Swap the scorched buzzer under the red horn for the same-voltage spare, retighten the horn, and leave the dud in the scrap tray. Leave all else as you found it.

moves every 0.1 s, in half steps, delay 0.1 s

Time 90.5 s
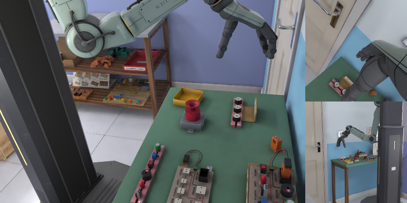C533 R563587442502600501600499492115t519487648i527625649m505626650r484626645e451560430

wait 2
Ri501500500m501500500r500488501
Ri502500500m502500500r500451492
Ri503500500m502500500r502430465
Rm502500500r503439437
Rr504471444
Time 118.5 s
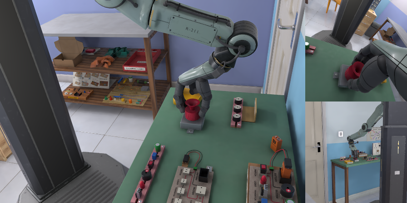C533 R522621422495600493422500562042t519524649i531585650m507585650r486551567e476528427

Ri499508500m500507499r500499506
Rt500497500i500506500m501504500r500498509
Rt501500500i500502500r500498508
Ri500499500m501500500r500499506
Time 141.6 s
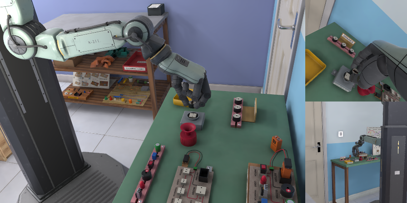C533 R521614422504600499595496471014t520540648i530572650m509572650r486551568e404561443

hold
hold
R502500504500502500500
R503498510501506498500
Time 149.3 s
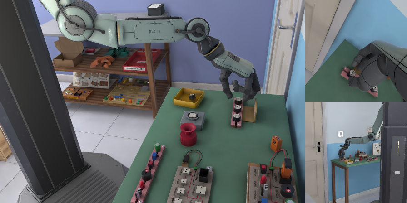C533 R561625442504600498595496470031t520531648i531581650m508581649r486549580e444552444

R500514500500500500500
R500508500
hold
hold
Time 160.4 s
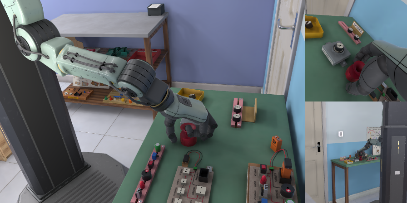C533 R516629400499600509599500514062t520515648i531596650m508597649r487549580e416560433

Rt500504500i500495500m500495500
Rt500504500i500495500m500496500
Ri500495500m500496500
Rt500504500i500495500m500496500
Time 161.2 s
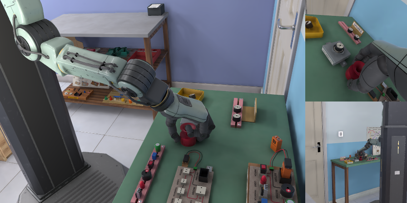C533 R516629400499600509599500514042t520524648i531584650m508586649r487549580e416560433

Rt500499500i500501500m500496500
Rm500499500
Rt501515497i499491498m500495498r500500498
Rt502532492i498483496m500488496r500500496
Rt504543486i498478494m499482493
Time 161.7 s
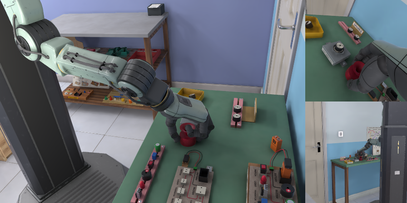C533 R516629400499600509599500514040t520524648i531584650m508584649r487549580e416560433

R500496500499498502500t504540486r500500496
R500492500497492500500t504540486i497478494m499481493r500500497
R503486500498484499500i497478493r500500497
R500478500500476500500r500501497
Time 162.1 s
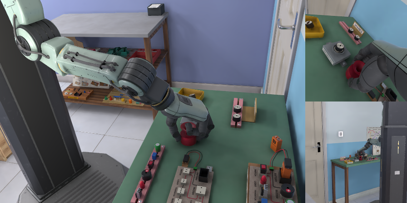C533 R516629400498600508599500517036t520528648i531583650m508583649r487549575e417560433

R500470500500470500500
R500468500500468500500r500501497
R501466498502466501500
R500468500502466501500r500501497
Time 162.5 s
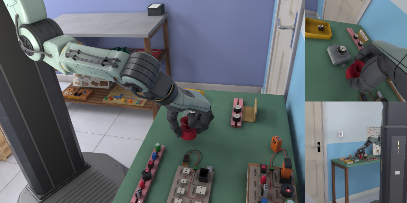C533 R516623400497600507593500537036t519527648i532582650m508583649r486550571e421559430

R502470501500466500500
R502474504500466500500
R502478507502466501500r500501498
R504486511502466501500
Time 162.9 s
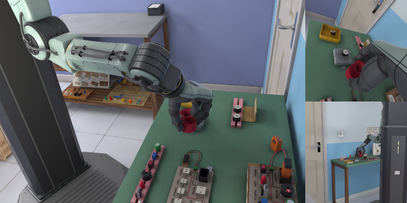C533 R516616401496600506580500560036t519527648i532582650m508583649r486551569e427557425

R505494514500466500500
R505498516498466499500
R504498518498466499500
R504500518500466500500
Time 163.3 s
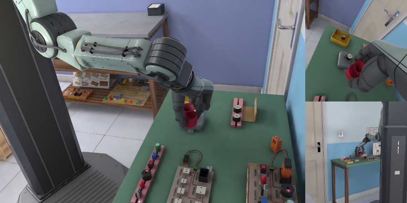C533 R517614403495600504564500577036t519527648i532582650m508583649r486552567e434554421

R507498518500466500500
R505498516500466500500
R504498518500466500500
R504500518500466500500
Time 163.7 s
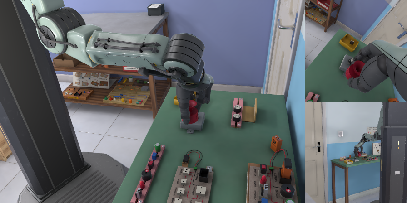C533 R518614407494600502538500592036t519527648i532582650m508583649r486552567e441551420

R507500518500466500500
R505498516500466500500
R504498518500466500500
R504498518500466500500
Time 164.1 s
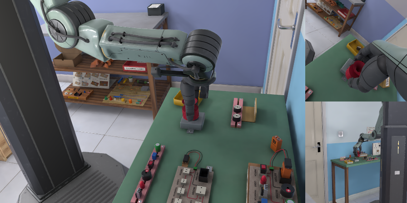C533 R519614411494600501516500599036t519527648i532582650m508583649r486552567e448548419

R504498518499466502500
R507498518499466502500
R507500518500466503500
R505498516502466501500
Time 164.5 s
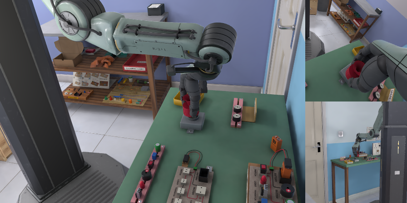C533 R520614415494600498486501599036t519527648i532582650m508583649r486552567e455544420

R504498518500466500500t505540486i496477493
R504500518499466502500
R505500516499466502500
R504504515499466502500
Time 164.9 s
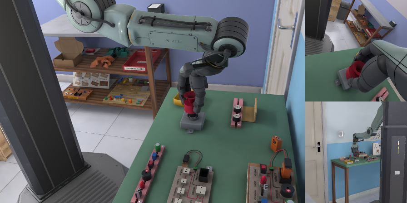C533 R521614419494600497460501592036t520527648i531583650m507583649r486552567e462539422

R504510511499466502500
R502516507502468501500
R500518503500474500500
R499514502500482500500
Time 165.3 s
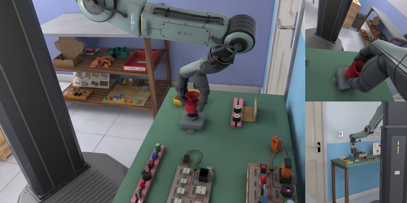C533 R522616421494600495438500578036t520527648i530583650m507583649r486552567e469534424

R499508502500490500500
hold
hold
hold
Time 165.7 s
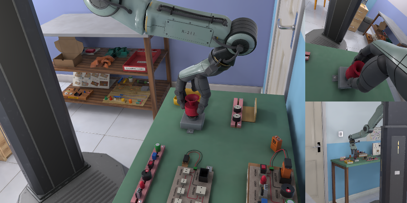C533 R522618422494600494431500572036t520527648i530583650m507583649r486552567e472532425

R500504500500498500500
R500506500500496500500
R500510500499492502500
R500512500499488502500
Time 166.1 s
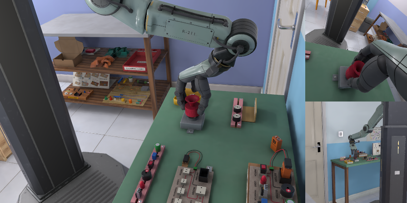C533 R522619421494600494429500571036t520527648i530583650m507583649r486552567e472531425

R500514500500488500500
R498514499500490500500
R498510499500490500500
R498506499
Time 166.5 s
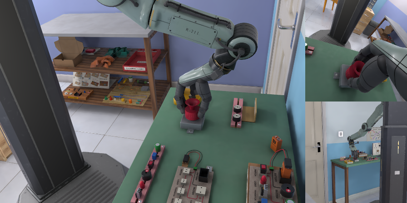C533 R522622421494600493424500564036t520527648i530583650m507583649r486552567e477527426

R498506499500508500500
R498506499500522500500
R498506499500542500500
R500506497500560500500
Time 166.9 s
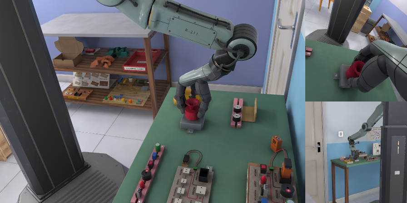C533 R522622422494600494430500572036t520527648i530583650m507583649r486552567e477527425

R500506497500568500500
R500506497500572500500
R500506497500574500500
R500506497500576500500
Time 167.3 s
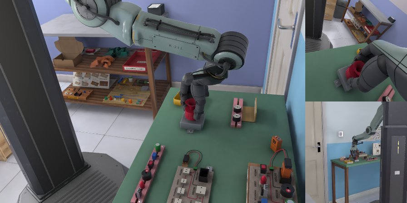C533 R522622421491600497475500597036t520527648i530583650m507583649r486552567e465537421

R500506497501576498500
R500506497500576497500t503540486
R498506499498576499500
R498506499500576500500
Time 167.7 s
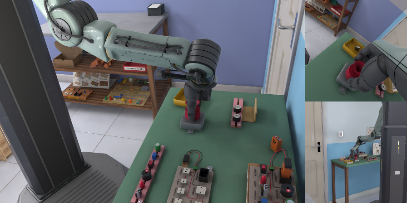C533 R522622421491600502524500597036t520527648i530583650m507583649r486552567e448549423

R498506499500574500500
R498506499500574500500
R498506499500574500500
R498506499498574499500
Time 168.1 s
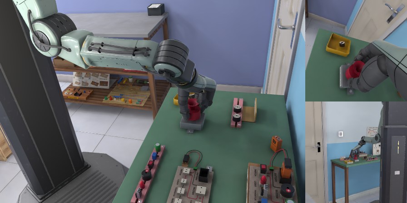C533 R522623421493600507577501564036t520527648i530583650m507583649r486552567e430557429

R498506499498572499500
R498506499498568499500
R498506499500562500500
R498506499500556500500
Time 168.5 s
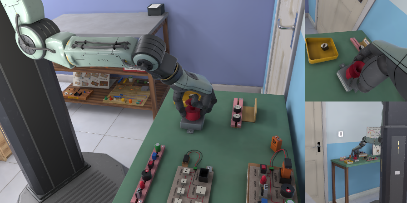C533 R522623421498600509598500517036t520527648i530582650m507583649r486552567e416560437

R497506500498554499500
R497506500498552499500
R498506499500550500500
R498506499500548500500
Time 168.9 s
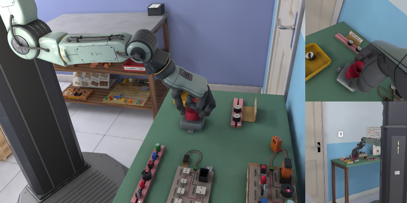C533 R522623421502600509598500478036t520527648i530582650m507583649r486552567e408561441

R497506500500548500500
R497506500500550500500
R498506499499550502500
R497506500499550502500
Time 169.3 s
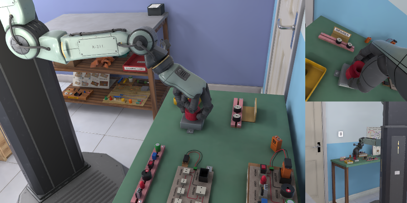C533 R522623421505600508583500444036t519527648i530582650m507583649r486552567e406561442

R497506500500552500500
R498506499500556500500
R497506500500562503500
R499506502500566503500
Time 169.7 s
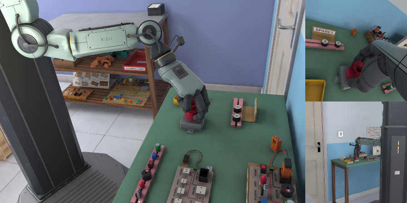C533 R522623421508600505555500416036t519527648i530582650m507583649r486552567e410561443

R499506502499570502500
R497506500500574500500
R497506500502576501500
R499506502500574503500
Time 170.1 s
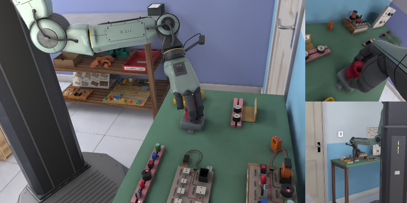C533 R522623421510599501504500400036t519527648i530582650m507583649r486552567e423559444

R500506500500574503500
R500506500500576503500
R499506502500576503500
R500506500502576501500
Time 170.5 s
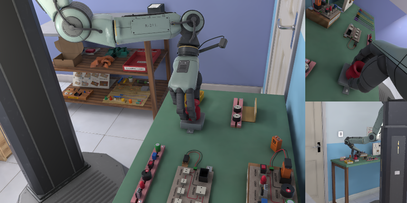C533 R522623421508600495450500413036t519527648i530582650m507583649r486552567e441554446

R500506500502574501500
R500506500502574501500
R500506500502574501500
R500506500502568501500
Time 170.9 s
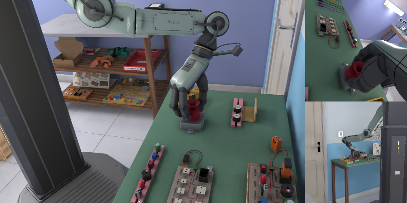C533 R522623421505600492412500452036t518527648i530582650m507583649r486552567e459544444

R500506500502554501500
R500506500502536501500
R500506500502520501500
hold
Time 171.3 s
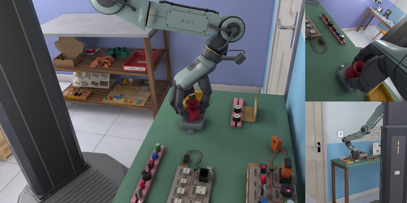C533 R522623421501600490401500484036t518527648i530582650m507583649r486552567e471535440

hold
Rt504534489i498480494m500484495
Rt501515497i499492498m500493498
Rt500499500i499500500m500499500
Ri500501500m500501500
hold
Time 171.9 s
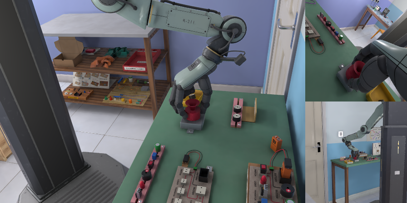C533 R522623421501600491401500487039t518525648i530584650m507584650r486552567e472534439

Rt500500499i500501500m500501500
Rt500499500i500502500m500502500
Rt500495500i499506500m500506500r500499502
Rt501494501i500507500m500508500r500497507
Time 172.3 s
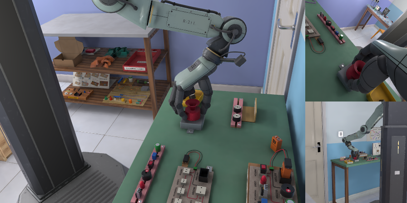C533 R522624421501600491401500487043t518524648i531586650m507586650r486552567e472534439

Rt501496500i500505500m501505500r500497509
Rt501500500m501501500r500498508
R499500502500492500500r500500506
R500500500500480500500i500499500
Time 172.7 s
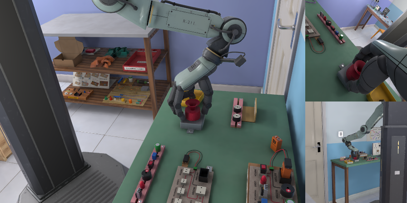C533 R522624421501600491401500486052t519520648i530592650m508592650r487548576e472534439

R498500499500460500500
R498498499501442498500r500500501
R497500500498432499500
R497500500498428499500
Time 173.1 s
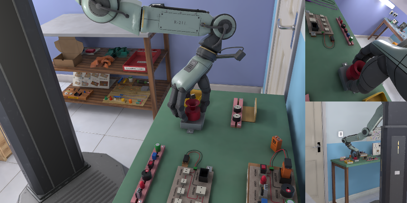C533 R522623421504600493412500453051t519521648i530591650m508591650r487549579e464541443

R500500500498426499500
R498500499498426499500
R498500499498426499500
R498500499498426499500
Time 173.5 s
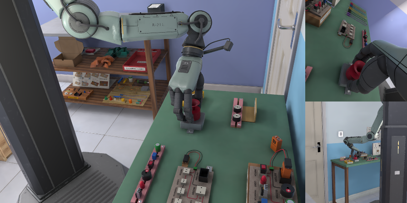C533 R522623421507600495444500417051t519521648i530591650m508591650r487549579e447551446

R500500500500426497500
R501502498501426498500
R500500497500424500500
R500500497500424497500
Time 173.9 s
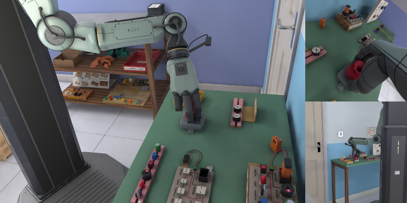C533 R521623421508600500497501400051t519521648i530591650m508591650r487549579e428558445

R500500500500430497500
R500500500500434497500
R501500498501438498500
R501500498501442498500
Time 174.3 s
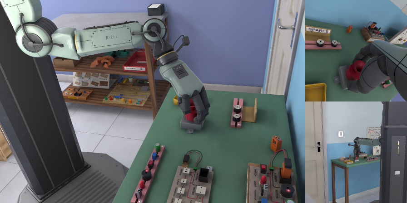C533 R521623421506600505555500416051t519521648i530591650m508591650r487549579e413561443

R501500498501446498500
R501500498501450498500
R501500498501452498500
R500500500501452498500
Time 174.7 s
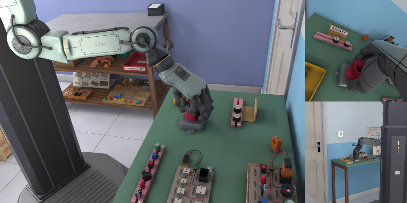C533 R521623421504600507584501445051t519521648i530591650m508591650r487549579e407561442

R500500500501452498500
R501500498501452498500
R501500498501452498500
R501498498500452500500
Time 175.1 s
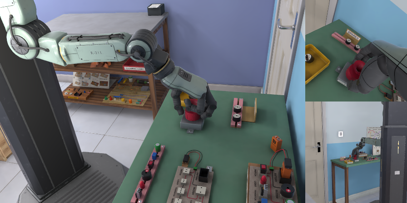C533 R521623421502600509598500479051t519521648i530591650m508591650r487549579e407561442

R500498500500450500500
R502500501500446500500
R503500500500442500500
R501500498500438500500
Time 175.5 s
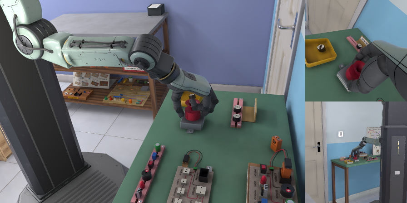C533 R522623421498600509598500519051t519521648i530591650m508591650r487549579e413561439

R500500500500434500500
R500500500500430500500
R500500500500428503500
R500500500500426503500
